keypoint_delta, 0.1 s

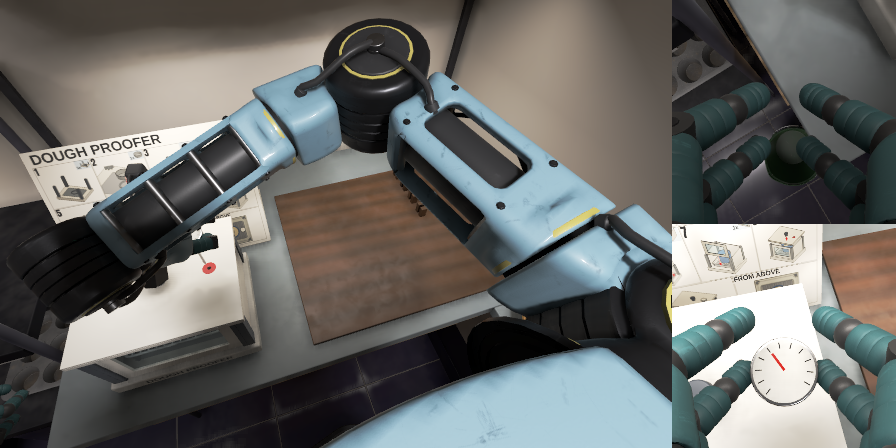R -227 383 295, -6 69 73, 100 -1 8, 31, tips 18 -24 131, 19 24 131, -19 26 132, -19 -26 131. L -521 569 83, 9 87 48, 97 3 -24, 16, tips 19 16 131, 19 -16 131, -19 -16 131, -19 16 131. Base. Head -32 52. Camera 659, 0 78 62, 100 0 0

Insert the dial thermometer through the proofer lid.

R501501501494503497503503498t500500500i500500500m500469487r500530488 L500500500504500499496500501t500500500i500499500m500500500r500501500 B500500500 E501500
